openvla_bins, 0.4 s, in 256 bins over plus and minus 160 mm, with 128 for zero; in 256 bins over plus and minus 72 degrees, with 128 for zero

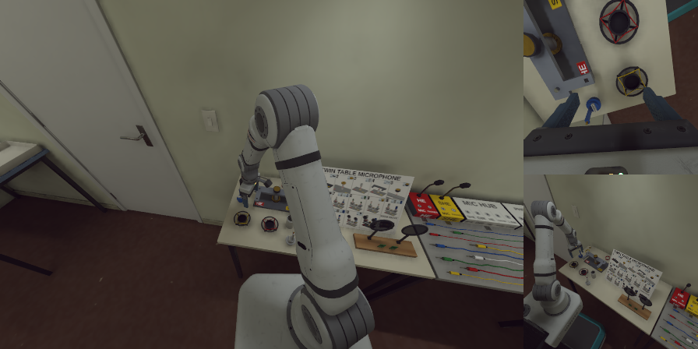R -50 104 843, 0 68 73, -40 67 -63, 97. Base. Camera 848, 0 -69 -72

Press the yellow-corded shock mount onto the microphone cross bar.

96 139 107 129 110 109 246 128 128 128
